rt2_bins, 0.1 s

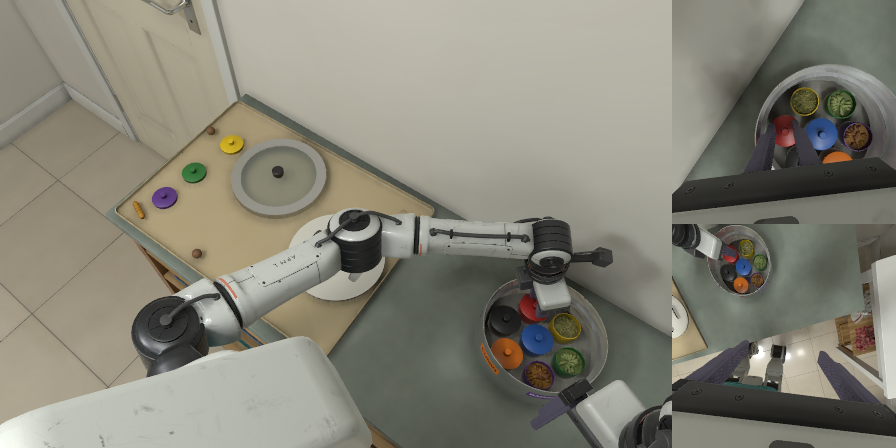R 416 -144 1155, 0 0 -100, 0 -100 0, 128. L 670 103 860, 22 -9 -97, -39 -92 0, 30. Base. Camera 155 -80 1808, 22 48 -85, 89 -46 -3

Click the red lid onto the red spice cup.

0 128 128 128 128 128 128 0 127 129 137 128 128 128 195 128 128 128
